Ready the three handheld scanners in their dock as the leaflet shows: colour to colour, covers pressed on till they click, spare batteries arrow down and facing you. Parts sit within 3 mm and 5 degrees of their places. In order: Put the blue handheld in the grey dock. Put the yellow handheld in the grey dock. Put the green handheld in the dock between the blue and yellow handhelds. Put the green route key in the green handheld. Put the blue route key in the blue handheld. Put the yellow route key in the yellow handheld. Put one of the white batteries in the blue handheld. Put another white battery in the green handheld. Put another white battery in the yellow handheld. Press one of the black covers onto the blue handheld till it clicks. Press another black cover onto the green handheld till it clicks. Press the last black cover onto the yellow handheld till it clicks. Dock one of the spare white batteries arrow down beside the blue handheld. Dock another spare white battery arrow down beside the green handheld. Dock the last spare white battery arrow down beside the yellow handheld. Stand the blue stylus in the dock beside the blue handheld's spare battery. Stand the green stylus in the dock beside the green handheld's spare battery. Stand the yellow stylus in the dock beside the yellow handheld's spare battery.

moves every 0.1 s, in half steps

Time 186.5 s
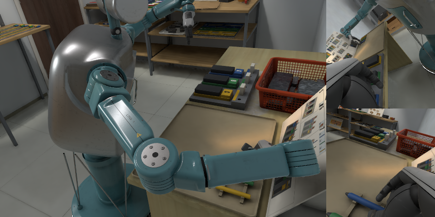C533 R547635376459588522547500588010t515529624i516565625m506544574e488596344 L526602568501600500500500600029t515484624i515423626m506457574e465581602

R500512500
R500504500t500504500i500497500
Rt500503500i500497500
Rt500503500i500497500
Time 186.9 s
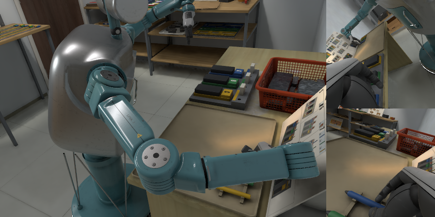C533 R547637376459588522547500588003t516534624i516561625m506543574e488597344 L526602568501600500500500600029t515484624i515423626m506457574e465581602

Rt499503500i500496500
Rt499499500i500496500
Ri500498500
Rt500504499i500497499
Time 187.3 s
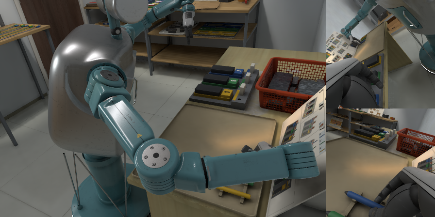C533 R547637376459588522547500588003t515533624i516558626m506543574e488597344 L526602568501600500500500600029t515484624i515423626m506457574e465581602

Rt501510497i501494497m500500497
R500496500t501513496i502490496
R500474500t501511497m500500497
R500448504m500500497
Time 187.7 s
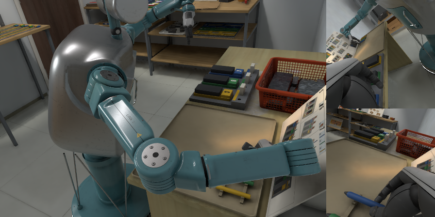C533 R547635376459589522547500588000t515536624i516558625m507544571e488596344 L526602568501600500500500600029t515484624i515423626m506457574e465581602

R500432530499500492500m500500497
R500428560497498484500m500500497
R500440586494494475500m500500497
R500454602492492471500
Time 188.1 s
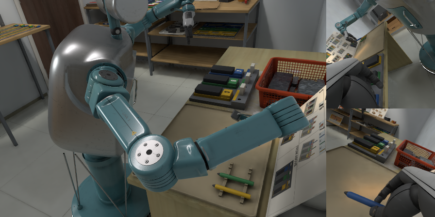C533 R548620390471594517544497590000t515536624i516558625m507544567e487593343 L526602568501600500500500600029t515484624i515423626m506457574e465581602

R500462608492492467500m500500497e504488500
R500464610492494467500
R500464610493494465500m500500497
R500464610493492465500
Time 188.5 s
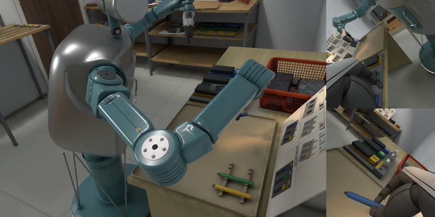C533 R548612413494599509538493592000t515536624i516558625m507544564e490591345 L526602568501600500500500600029t515484624i515423626m506457574e465581602

R500462608492492467500
R500464608492492467500m500501499
R504468611493492465500e559486548
R512474609493492465500
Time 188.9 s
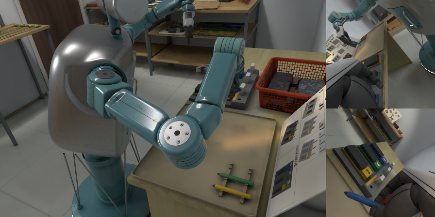C533 R550605436519598503531491595000t515536624i516558625m507545563e502589353 L526602568501600500500500600029t515484624i515423626m506457574e465581602

R522480608490492467500
R530486607490492467500
R540492603493492465500
R547496602493492465500
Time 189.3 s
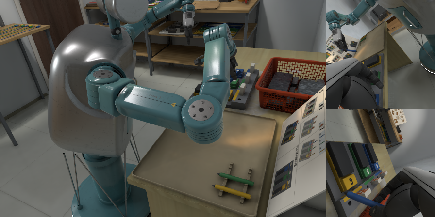C533 R557602456539592499524491597000t515536624i516558625m507545563e515587369 L526602568501600500500500600029t515484624i515423626m506457574e465581602

R551500600491494465500
R553504598491494465500e536492585
R553504596493492465500
R555504596493492465500
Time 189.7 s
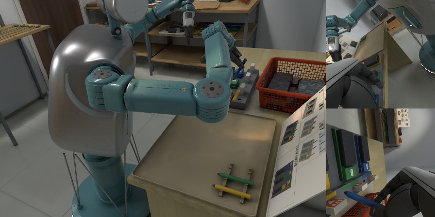C533 R570602480563578496515493599000t515536624i516558625m507545563e523586388 L526602568501600500500500600029t515484624i515423626m506457574e465581602

R555506596491492465500
R555506596491492465500
R557506596491492465500
R557510594490492467500
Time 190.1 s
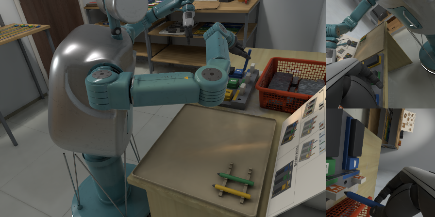C533 R581602498578562495509496600000t515536624i516558625m507545563e526586408 L526602568501600500500500600029t515484624i515423626m506457574e465581602

R552526588492494469500e493504588
R545544576494494473500e491502574
R529558544e492512548
R513560513
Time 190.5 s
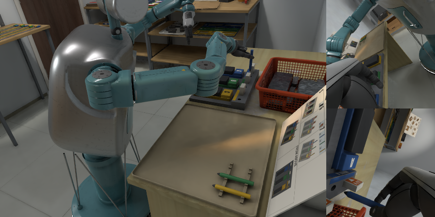C533 R589609514588547496505500600000t515536624i516558625m507545563e524586424 L526602568501600500500500600029t515484624i515423626m506457574e465581602

R504542496500500498500
hold
R502504498
hold
hold
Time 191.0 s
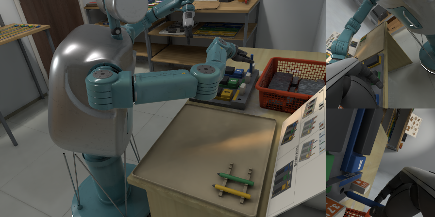C533 R590614514588547496505500600000t515536624i516558625m507545563e524590424 L526602568501600500500500600029t515484624i515423626m506457574e465581602

R500502498504500502500
R500504496506500502500
R500512496
R500518500502500500500
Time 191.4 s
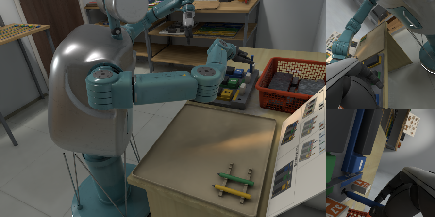C533 R590615513588548497505497600000t515536624i516558625m507545563e524591423 L526602568501600500500500600029t515484624i515423626m506457574e465581602

R500524502
R500528500
R498526500
R500518500
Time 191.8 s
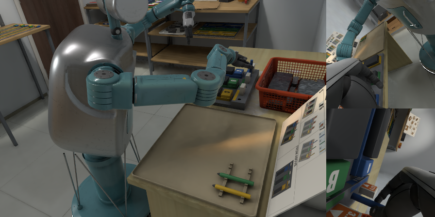C533 R590621513588548497505497600000t515536624i516558625m507545563e523595423 L526602568501600500500500600029t515484624i515423626m506457574e465581602

hold
hold
hold
R500500500t501505499i500495499
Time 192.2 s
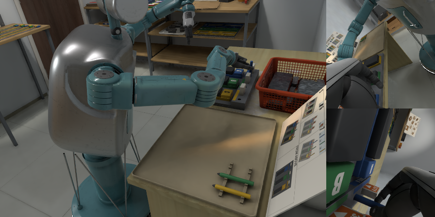C533 R590622514588548497505497600001t515536624i516558625m507545563e523596423 L526602568501600500500500600029t515484624i515423626m506457574e465581602

R500502500t499500500i500499500
Rt500499500i500501500
Rt500498500i500501500
Rt500498500i500502500
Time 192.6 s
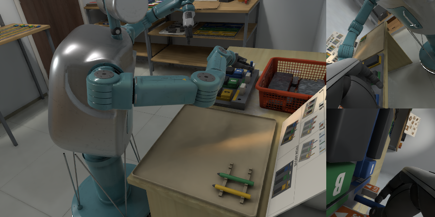C533 R590622514588548497505497600003t515533624i516560625m507545563e523596423 L526602568501600500500500600029t515484624i515423626m506457574e465581602

Rt500497500i500503500
Rt501492500i500508500m500499504
Rt500493500i499507500
R498498500i499506500m500499508
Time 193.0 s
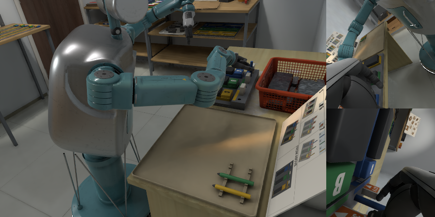C533 R590622514588548497505497600013t515527624i516567625m507544566e523596423 L526602568501600500500500600029t515484624i515423626m506457574e465581602

R492494499t500497500m500499507
R476480500m500500502
R458466497500502502500t500499500m499500502
R442456476502502506500m499500502 L500500500
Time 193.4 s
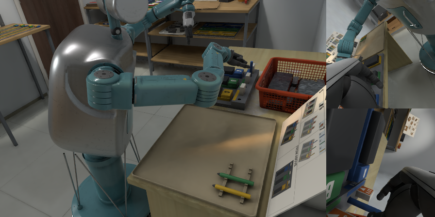C533 R583617513587549497505497600016t515525624i515569625m506543571e524595421 L526602568501600500500500600029t515484624i515423626m506457574e465581602

R433456451503502514500t500503500i500498500m500500504e511476439
R439468425506504523500m500501502e510478421
R447482408508508531500t501507499i501494499m500501500e503486410
R453488398507508535500t500499500i500499500m500500501e497490406
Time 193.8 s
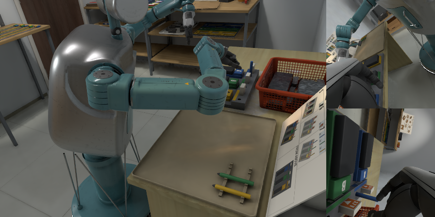C533 R572612499580560497509493599012t515528624i516567625m506544574e525591405 L526602568501600500500500600029t515484624i515423626m506457574e465581602

R456488396507508535500t500503499i500496499m499500500e489490403
R456490396507508535500t499499501i499500501m500500501
R456490396507508535500t500503500i500498500
R456490396507508535500t501507499i501494499m500500498
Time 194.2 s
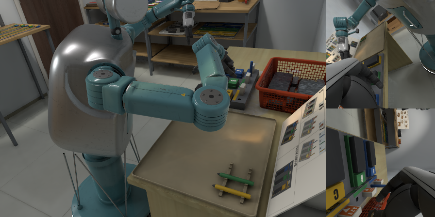C533 R560610474560580498517490598009t515530624i515564625m506543574e522590385 L526602568501600500500500600029t515484624i515423626m506457574e465581602

R456490396507508535500t500499500i500501500m500500501
R458492397509508537500m500500501
R460494397509506537500i499504501m500500501
R466500393507506535500e436490411
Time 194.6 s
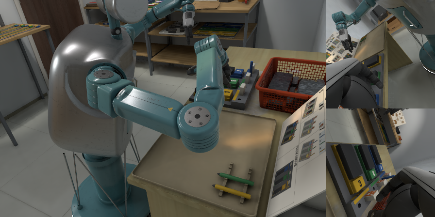C533 R550608453539592501524489596010t515529624i515565626m506543574e512589365 L526602568501600500500500600029t515484624i515423626m506457574e465581602

R474504390507508535500
R482510388509508535500
R490518387509508537500
R496522387507508537500
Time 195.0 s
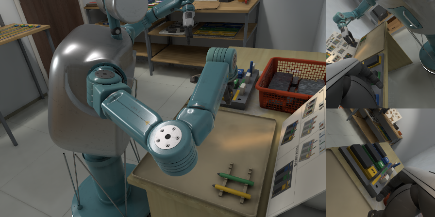C533 R546611432518598505531490594011t515529624i515566626m506543574e496589349 L526602568501600500500500600029t515484624i515423626m506457574e465581602

R498522388507508535500
R500524388509506535500
R500526388509506535500
R500528388508508533500
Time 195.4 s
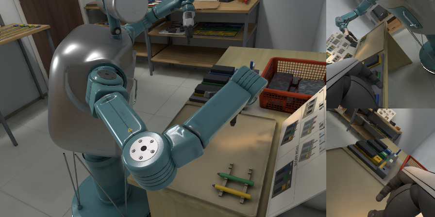C533 R544617406490599512539492592011t515528624i515566626m506543574e485589341 L526602568501600500500500600029t515484624i515423626m506457574e465581602

R500528390506508533500
R500528390507506535500e490496495
R500528390507506535500
R498532390506508533500
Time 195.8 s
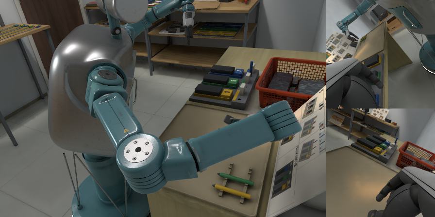C533 R544622385470594519544496590011t515528624i515566626m506543574e481589340 L526602568501600500500500600029t515484624i515423626m506457574e465581602

R496538395504506528500
R494538417503504518500
R494536441
R496524470
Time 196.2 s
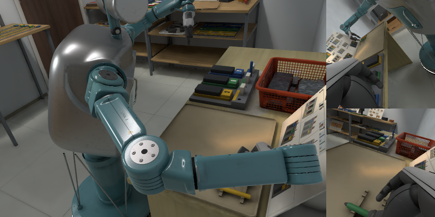C533 R542630366458588523548499588011t515528624i515566626m506543574e483591341 L526602568501600500500500600029t515484624i515423626m506457574e465581602

hold
hold
R500500500
R500502500
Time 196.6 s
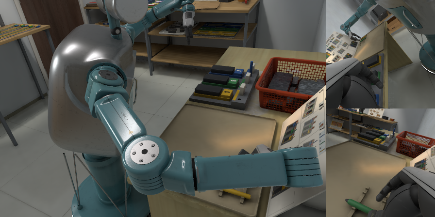C533 R542630366458588522547500588011t515528624i515566626m506543574e483591341 L526602568501600500500500600029t515484624i515423626m506457574e465581602

R500510500
R500520500
R500528500
R500530500t500503500i500496500
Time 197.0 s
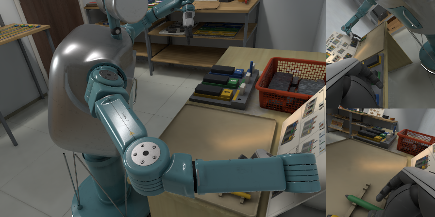C533 R542635366458588522547500588011t515528624i515565626m506543574e483593341 L526602568501600500500500600029t515484624i515423626m506457574e465581602

R500522500t500505500i500494500
R500512500t500505500i500494500
Rt500505500i501494500
R500502500t500504500i501494500
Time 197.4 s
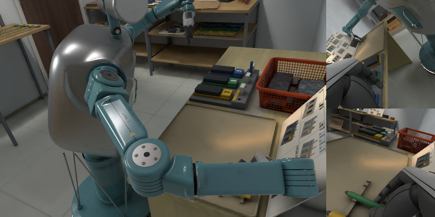C533 R542637366458588522547500588003t515533624i516559626m506543574e483594341 L526602568501600500500500600029t515484624i515423626m506457574e465581602

Rt500504500
Rt500503499i500495498
Rt500507497i501491496m500500498
Rt501511496i502487495m500500497
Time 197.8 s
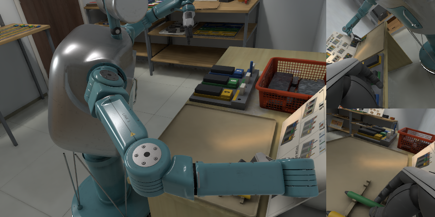C533 R542637366458588522547500588001t515535624i516557626m506543574e483594341 L526602568501600500500500600029t515484624i515423626m506457574e465581602

R500500500m500500497
Ri502489496m500500497
R500496500m500500497
R500474500m500500497
R500448504498498498500
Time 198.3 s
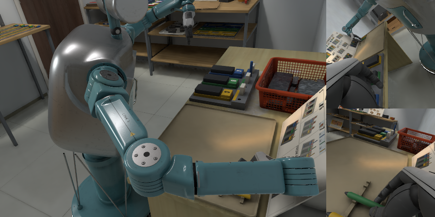C533 R542635366458588522547500588000t515535624i516556625m506544569e483593341 L526602568501600500500500600029t515484624i515423626m506457574e465581602

R502432530497498490500t501512496m500500497
R504432558495496482500
R504444585494494473500e483478489
R505460599492492467500m500500497e485482491
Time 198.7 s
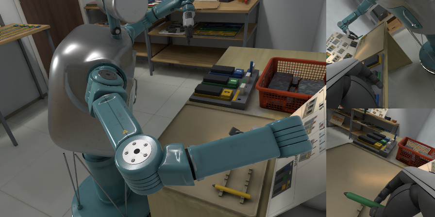C533 R543623374467592518545499589000t515535624i516556625m506544566e480589339 L526602568501600500500500600029t515484624i515423626m506457574e465581602

R506468605491492465500e492488495
R506468607491492463500
R506468609493492463500m500501498
R504470607493492463500
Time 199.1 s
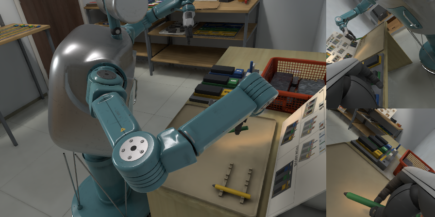C533 R545615399494599509538494592000t515535624i516557625m506544564e481587339 L526602568501600500500500600029t515484624i515423626m506457574e465581602

R506470607493492463500
R506470607493492463500
R506470607491492463500
R506470605491492463500e559492537
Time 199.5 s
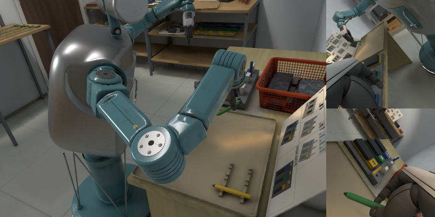C533 R547609421520598502530492595001t515535624i516557625m506545563e491587344 L526602568501600500500500600029t515484624i515423626m506457574e465581602

R508474605491490463500
R514478605491490463500t503511496
R524484604491492463500
R533488601493492463500
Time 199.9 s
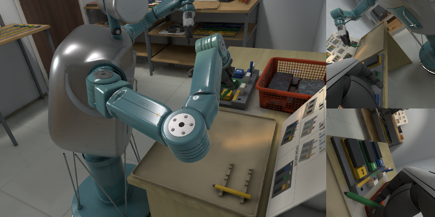C533 R552604444546589497522492597001t516535624i516556625m506545563e506586357 L526602568501600500500500600029t515484624i515423626m506457574e466581602

R539494599491492463500
R545498596491492463500
R551502594491492463500e546502580
R553504592491490463500
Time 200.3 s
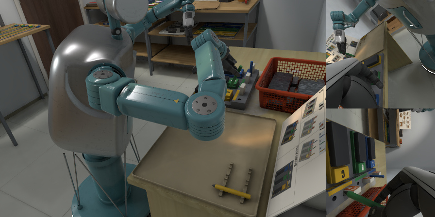C533 R562602464568574495514494599001t516535624i516556625m506545563e518587375 L526602568501600500500500600029t515484624i515423626m506457574e466581602

R555506592491490461500
R555510590491492463500
R550528582490494467500
R543546569492494473500
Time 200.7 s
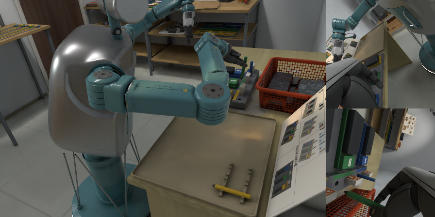C533 R573603484584553495507498600001t516535624i516556625m506545563e524589392 L526602568501600500500500600029t515484624i515423626m506457574e466581602

R529560540495496484500
R513560513
R504540498
R500516498
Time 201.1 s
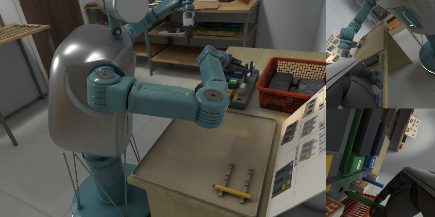C533 R577613489588547496505500600001t516535624i516556625m506545563e524597397 L526602568501600500500500600029t515484624i515423626m506457574e466581602

hold
hold
R502502498
hold
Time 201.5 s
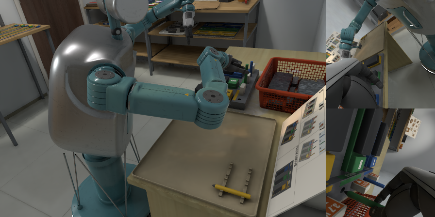C533 R577614489588547496505500600001t516535624i516556625m506545563e524597397 L526602568501600500500500600029t515484624i515423626m506457574e466581602

R500502500502500500500
R502504500
R502508500502500500500
R500514500
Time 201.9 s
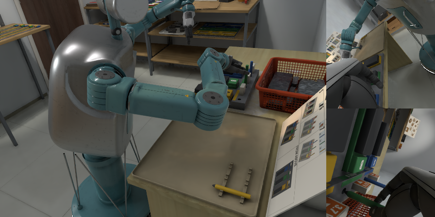C533 R577616489588547496505499600001t516535624i516556625m506545563e523598396 L526602568501600500500500600029t515484624i515423626m506457574e466581602

R500522500
R500528500e496512500
R500528500e496510500
R500520500
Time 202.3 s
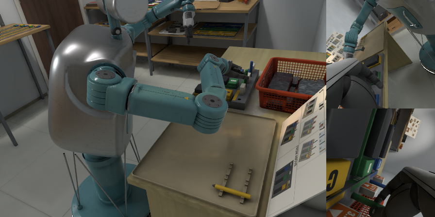C533 R577621489588547496505499600001t516535624i516556625m506545563e523601396 L526602568501600500500500600029t515484624i515423626m506457574e465581602

R500512500
R500506500
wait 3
R500500500t501506498i501495498
R500502500t499500500i500499500
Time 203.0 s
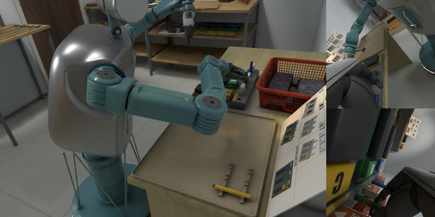C533 R577622489588547496505499600001t516535624i516557625m506545563e522602396 L526602568501600500500500600029t515484624i515423626m506457574e465581602

Rt500499500i500501500
Rt500498500i500501500
Rt501498500i500502500
Rt501498500i500503500
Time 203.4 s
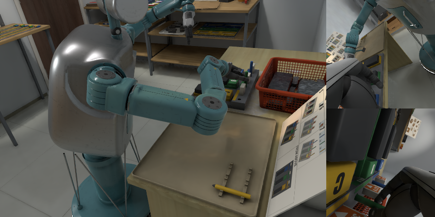C533 R577622489588547496505499600005t516532624i516559626m506545563e522602396 L526602568501600500500500600029t515484624i515423626m506457574e465581602

Rt500492500i499510500m500499504
Rt499493500
R498498500m500499508
R492492501m500500505
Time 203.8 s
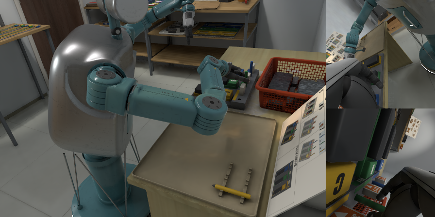C533 R577622489588547496505499600016t515525624i515568626m506543569e522602396 L526602568501600500500500600029t515484624i515423626m506457574e465581602

R476480502m500501504
R458466499m500500502
R443456478502502506500m500500502
R435456453505504514500t500502501i500497500m500500503
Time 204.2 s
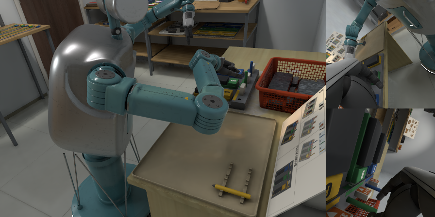C533 R567615486587550496506498600016t515525624i515569626m506544572e522600394 L526602568501600500500500600029t515484624i515423626m506457574e465581602

R441464427506506525500t500502500i500497499
R451476410508508533500t501506499i501493499m499500500e482472418
R457482401509508537500t500501500i500499500m500500501
R459484399509508539500t500504499i500497499m500499500
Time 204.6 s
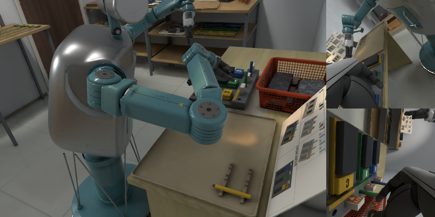C533 R556610467573568496512493599011t515528624i516564625m506544574e518595378 L526602568501600500500500600029t515484624i515423626m506457574e465581602

R461486399509508539500t500500501i499502501m500500501
R463488399509510539500t500502500i500498500
R470496395509510539500t500506499i500494499m500500498
R476502394509508537500t500499500i500501500m500500501
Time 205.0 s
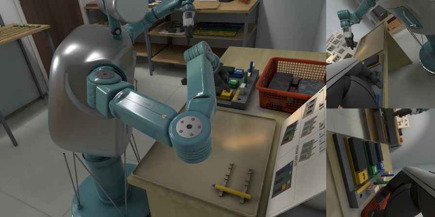C533 R548609446552586497520491598005t515532624i516561625m506543573e507591359 L526602568501600500500500600029t515484624i515423626m506457574e465581602

R480508392509508537500m500500501
R486510391509508539500
R490516391511508539500
R494518391511510539500e423484452
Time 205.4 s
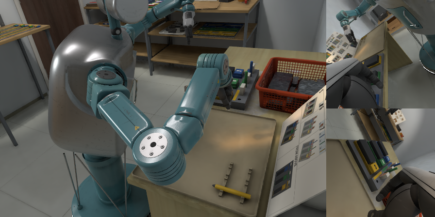C533 R544612423527596502528490596011t515529624i516565625m506544575e489589344 L526602568501600500500500600029t515484624i515423626m506457574e465581602

R496520391509510537500
R496520391509508537500
R494522391509508537500
R494522391509508537500
